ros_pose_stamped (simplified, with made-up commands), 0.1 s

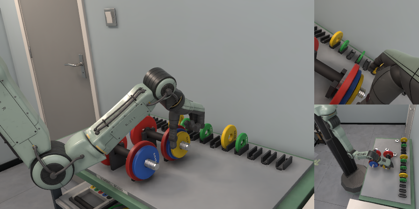R 599 195 120, 1 12 -99, 81 59 8, 70, tips 19 -5 149, 19 117 150, 8 52 90, -13 49 79. Base. Camera 387 -696 554, 13 93 -33, 98 -17 -8
pose: {position: {x: 0.5989, y: 0.1948, z: 0.1197}, orientation: {x: -0.451, y: -0.891, z: -0.056, w: 0.023}}
gripper: {position: 0.0702}
thumb: {thumb_x: 0.0193, thumb_y: -0.0046, thumb_z: 0.1487}
index: {index_x: 0.0191, index_y: 0.1173, index_z: 0.1503}
middle: {middle_x: 0.0082, middle_y: 0.0521, middle_z: 0.0899}
ring: {ring_x: -0.0134, ring_y: 0.0488, ring_z: 0.0793}
base: {forward: 0.0000, left: 0.0000, turn_left: 0.000}

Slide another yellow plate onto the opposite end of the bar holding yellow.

pose: {position: {x: 0.6229, y: 0.1998, z: 0.1315}, orientation: {x: -0.453, y: -0.891, z: -0.020, w: -0.032}}
gripper: {position: 0.0703}
thumb: {thumb_x: 0.0197, thumb_y: -0.0053, thumb_z: 0.1487}
index: {index_x: 0.0195, index_y: 0.1177, index_z: 0.1499}
middle: {middle_x: 0.0082, middle_y: 0.0521, middle_z: 0.0900}
ring: {ring_x: -0.0134, ring_y: 0.0488, ring_z: 0.0794}
base: {forward: 0.0001, left: 0.0000, turn_left: 0.000}
